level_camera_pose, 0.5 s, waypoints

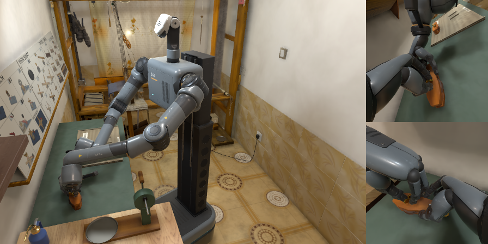R -505 839 870, 29 84 -45, -91 9 -41, 21, tips 17 17 123, 25 64 125, 6 45 64, -14 43 56. L -476 810 839, -6 99 8, 64 10 -76, 6, tips 17 -32 123, 24 -53 124, 6 -57 124, -14 -43 57. Base. Camera 872, 1 47 88, 100 -2 0
R374710467529584455409509459021t500500500i500500500m500500500r500500500 L381702460494599508564510424006t500500500i500500500m500500500r500500500 B500500500

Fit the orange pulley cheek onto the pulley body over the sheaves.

R374710467529584455409509459006t503521496i498480493 L381704460494599508564510424000t500496498i500501500m500504498
